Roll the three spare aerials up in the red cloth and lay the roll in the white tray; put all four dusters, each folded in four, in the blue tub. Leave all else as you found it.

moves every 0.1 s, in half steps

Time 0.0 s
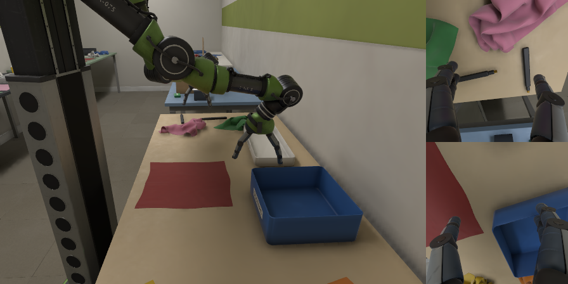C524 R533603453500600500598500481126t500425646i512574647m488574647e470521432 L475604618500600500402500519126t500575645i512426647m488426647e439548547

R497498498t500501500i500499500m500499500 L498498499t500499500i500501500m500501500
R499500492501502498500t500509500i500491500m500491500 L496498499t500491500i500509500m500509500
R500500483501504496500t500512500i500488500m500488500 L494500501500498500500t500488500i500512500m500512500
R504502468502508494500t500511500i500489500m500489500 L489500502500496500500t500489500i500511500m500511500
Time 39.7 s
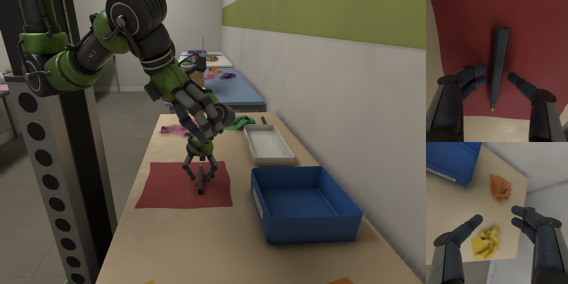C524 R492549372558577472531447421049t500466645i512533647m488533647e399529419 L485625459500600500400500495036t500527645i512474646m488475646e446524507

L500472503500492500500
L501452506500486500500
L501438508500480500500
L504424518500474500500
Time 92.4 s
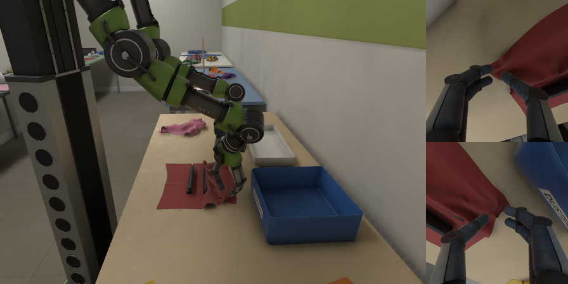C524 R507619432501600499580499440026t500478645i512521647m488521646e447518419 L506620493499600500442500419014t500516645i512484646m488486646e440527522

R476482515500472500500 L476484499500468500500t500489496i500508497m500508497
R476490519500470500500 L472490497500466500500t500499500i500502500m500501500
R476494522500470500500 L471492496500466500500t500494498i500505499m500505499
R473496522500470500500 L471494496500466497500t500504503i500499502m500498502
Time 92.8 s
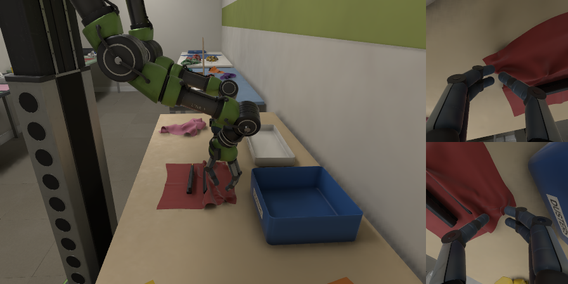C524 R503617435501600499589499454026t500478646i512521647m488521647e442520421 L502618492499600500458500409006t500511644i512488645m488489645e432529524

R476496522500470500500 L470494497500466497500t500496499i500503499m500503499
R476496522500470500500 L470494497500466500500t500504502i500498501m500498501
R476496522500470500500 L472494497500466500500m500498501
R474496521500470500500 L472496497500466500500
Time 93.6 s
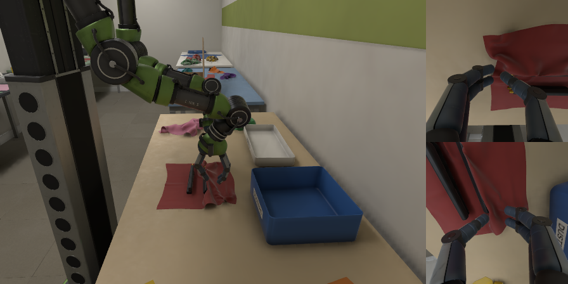C524 R496616442501600500599499487026t500478646i512521647m488521647e436523424 L493616491499600500496500400010t500514646i512487646m488487647e416529527

R480498517499476502500 L477496498498472499500
R484498515500478500500 L480496497498476499500
R486498512500482500500 L484496498500480497500
R487498510500486500500 L487498498501484498500
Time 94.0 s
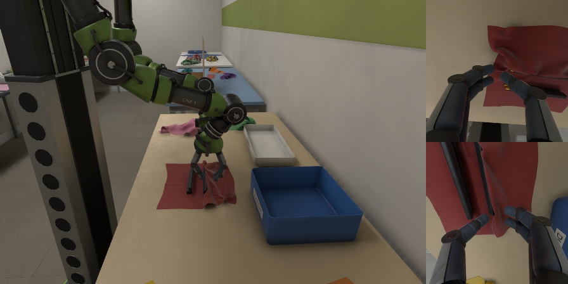C524 R493615445501600499600499500026t500478646i512521647m488521647e434523425 L490616491500600500510500401010t500514646i512487646m488487647e411528529

R490498507500490500500 L488498499500488500500
hold
L496498499500496500500
hold
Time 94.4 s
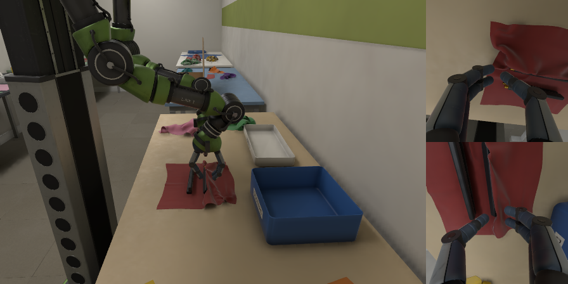C524 R492615446501600499600499504026t500478646i512521647m488521647e433523426 L489615491500600500516500401010t500514646i512487646m488487647e409528530

hold
hold
R497500500 L497500500
R497510500e500510500 L497510500e500510500
R497524500e500526500 L497524500e500526500
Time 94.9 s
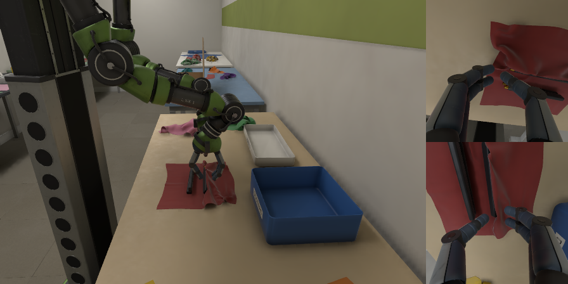C524 R492616446501600499600499504026t500478646i512521647m488521647e433524426 L489616491500600500516500401010t500514646i512487646m488487647e409528530

R498538499e500540500 L498538499e501540498
R498540499e500544500 L498542499e501544498
R498532499e500534500 L498532499e500536500
hold
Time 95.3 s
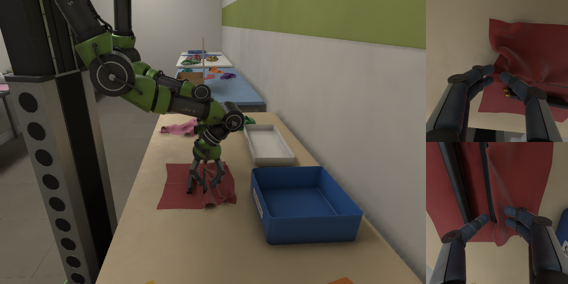C524 R492622446501600499600499504026t500478646i512521647m488521647e433530426 L489622491500600500516500401010t500514646i512487646m488487647e409534530

hold
hold
hold
R500498503500502500500t500505500i500494500m500494500 L494498501500502500500
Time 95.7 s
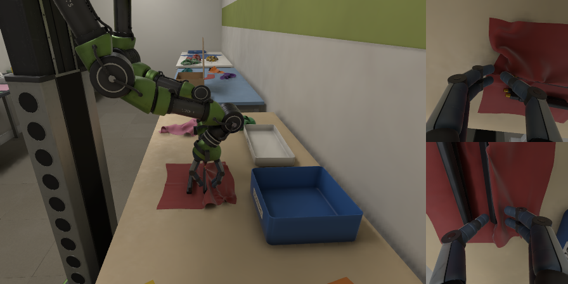C524 R491623446501600499600499504026t500478646i512521647m488521647e433531426 L489623491500600500516500401010t500514646i512487646m488487647e409535530

R502494504500504500500 L492498501
R505490506500508500500t500505500i500494500m500494500 L485496504500504500500
R505488506500512500500t500503499i500497499m500497499 L480494507500504500500
R508486509500514500500t500511496i500491497m500492497 L471492508500506500500
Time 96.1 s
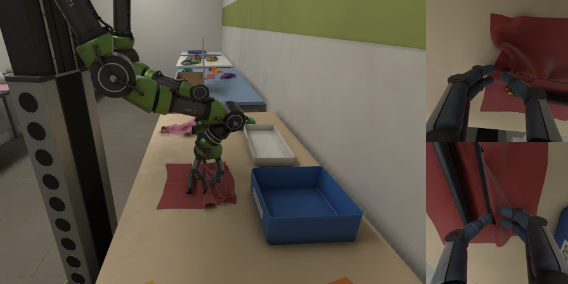C524 R493622447501600499600499499014t500483645i512514647m488515646e433531426 L487622491500600500514500401010t500514646i512487646m488487647e407535530

R509484512500518500500t500504499i500496499m500497499 L466492509500506500500
R512480514500520500500t500508497i500493498m500493498 L463492510500508500500
R514480515500522500500t500496502i500504501m500503501 L460490510500508500500
R516484519501524498500 L457492507500508500500
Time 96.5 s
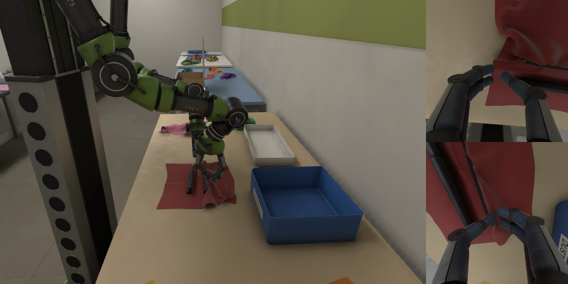C524 R495619449501600499599499488005t500488644i512510645m488511645e435530426 L481621493500600500510500400010t500514646i512487646m488487647e402534531

R517492520501524498500m500504502 L456494502500508500500
R518498523501524498500m500502501 L456500495500510500500
R519504524500524500500 L458504489500508500500
R519506524500524500500 L459508484500508500500
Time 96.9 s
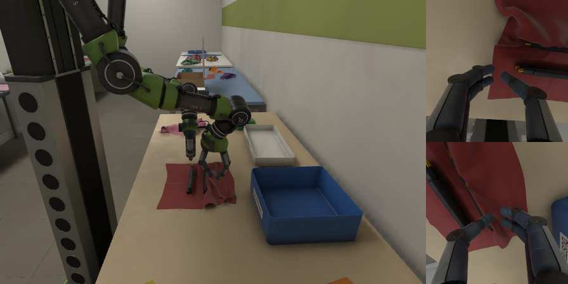C524 R498619453501600499597499474012t500485645i512514646m488514647e437529427 L474621492500600500505500400010t500514646i512487646m488487647e397532534

R521506526500524500500 L459508482500508500500
R521506526500524500500 L459510482500508500500
R519508524501524498500 L459510482500508500500
R517514520501520498500 L465512484500506500500
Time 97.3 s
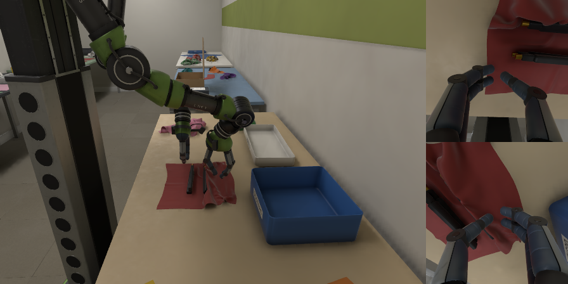C524 R502620457501600499592499461012t500485645i512514646m488514647e442527429 L467623489500600500500500400010t500514646i512487646m488487647e395531537

R514524515501516498500 L470516487
R510530510 L479518492500502500500
R504532505 L486520495500502500500
R502526501 L492516497
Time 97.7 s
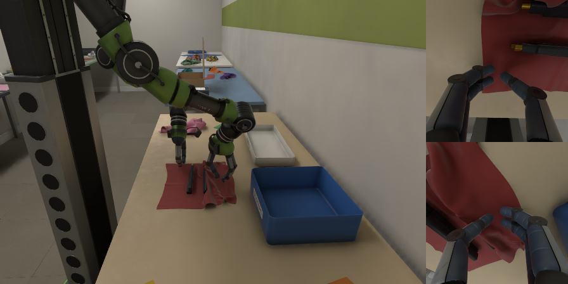C524 R503625459501600499590499456012t500485645i512514646m488514647e448524431 L464626488500600500499500400010t500514646i512487646m488487647e395531540

R498520499 L494514498
hold
hold
R498500499
hold
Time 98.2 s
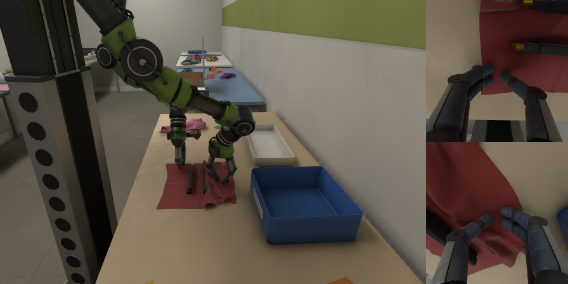C524 R503627459501600499590498456012t500485645i512514646m488514647e450522431 L464627488500600500498500400010t500514646i512487646m488487647e396531540

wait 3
R497500500
R497502500 L498502499
R497504500 L498504499
R498506499 L498506499
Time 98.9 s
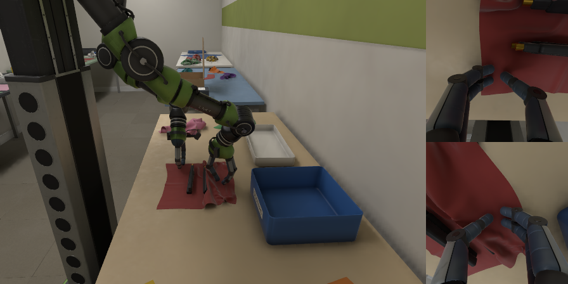C524 R503627459501600499590498457012t500485645i512514646m488514647e451522432 L464627488500600500498500400010t500514646i512487646m488487647e396531539

R498508499 L498508499
R498508499 L498508499
R497508498 L498510499
R498508499
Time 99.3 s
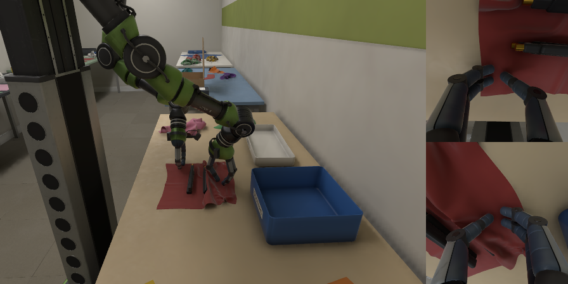C524 R503628459501600499590499457011t500486645i512514646m488514646e452521432 L464628488500600500498500400009t500514645i512487646m488488646e396531539

Rt500499501
hold
Lm500498501
Li500499501
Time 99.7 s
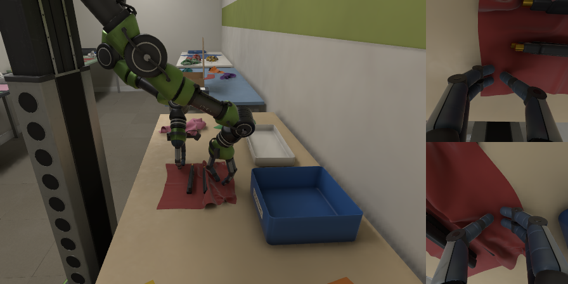C524 R503628459501600499590499457011t500486645i512514646m488513646e453520432 L464628487500600500498500400009t500513645i512488646m488488646e397532539

Rt500498502i500500501m500501501
hold
L499508502t500502501
R500506497t500497502 L499506502m500497501
R501506496 Li500498501
R505504494
R506504492 Lt500502501
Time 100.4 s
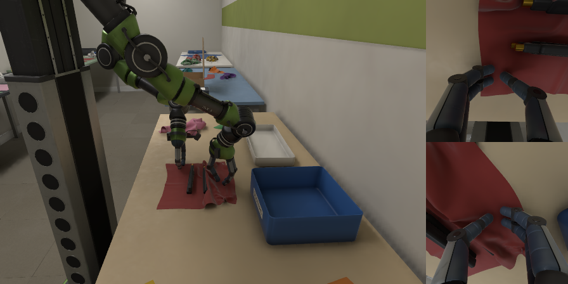C524 R504628459501600500590499457012t500484646i512514647m488514647e453520432 L464628488500600500498500400009t500514645i512488646m488488646e396532539

R509506492 L497504500
R512506491t500499500
R513504490
R514504488 L499506502t500503501
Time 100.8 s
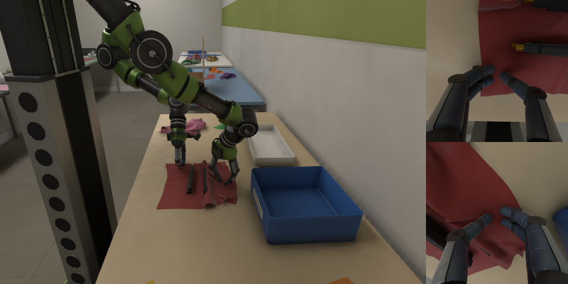C524 R506628458501600500590499457014t500483646i512514647m488514647e457517432 L464628488500600500498500400009t500514645i512488646m488487646e396532539

R514504488 Lm500497502
R511502488t500501500 Li500497502
hold
hold
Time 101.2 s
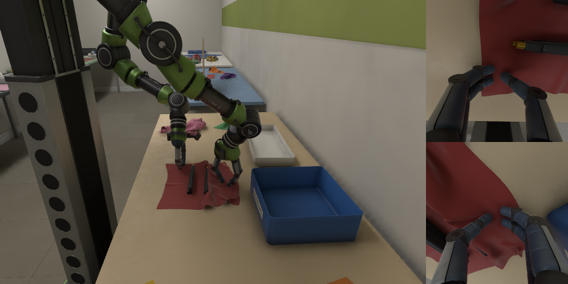C524 R508628456501600500590499456013t500483646i512514647m488514647e463513433 L464628488500600500498500400010t500514645i512488647m488487647e396532539

Rt500501500 Lt500502501
Rt500502499 Li500496501
hold
hold
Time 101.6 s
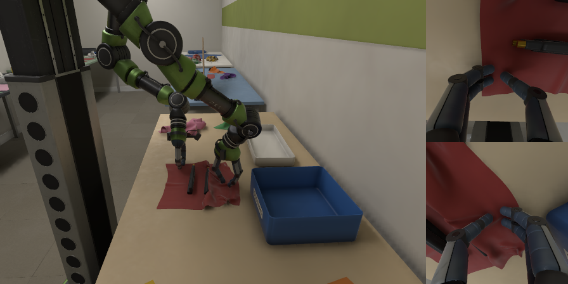C524 R508628456501600499590499456012t500485645i512514647m488514647e463513433 L464628488500600500498500400010t500514646i512487647m488487647e396532539

Rt500501500e519482504
Ri500500499m500500499 L497506500
hold
Lm500496501
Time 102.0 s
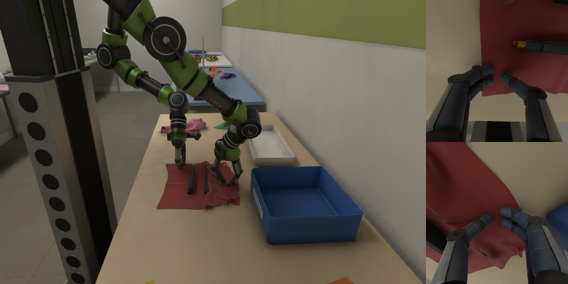C524 R508628456501600499590499457011t500486645i512513646m488514646e465510434 L464628488500600500498500400011t500514646i512487647m488487647e396531539

Ri500501500
hold
Rm500500501
hold
hold
Rt500499501
hold
R497502498 L497508500t500501501
hold
hold
Rt500499500 Lt500502501
R495504496 L497510500i500498501m500498501
Rt500498500
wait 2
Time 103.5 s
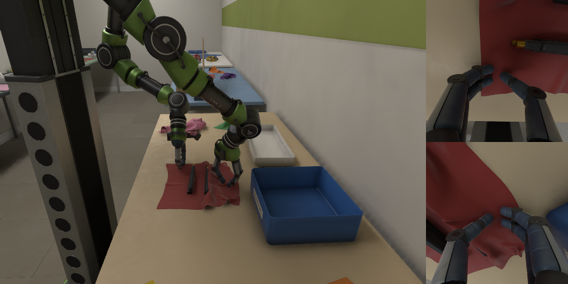C524 R508628456501600499590499457012t500485645i512514646m488513647e465510433 L464628487500600500498500400011t500514646i512486647m488486647e396531539

R497498500t500490501i500508501m500509500e479522494 L499502502t500511500i500490500m500490501
R494488501500498500500t500487501i500509501m500513500e441554485 L498496503500498500500t500514500i500487500m500487501
R489472502500496500500t500487500i500508500m500513499e414572481 L499482504500494500500t500515500i500486500m500486501
R483458500500494500500t500493500m500505500e408570479 L500468503500492500500t500512501i500489501m500488501
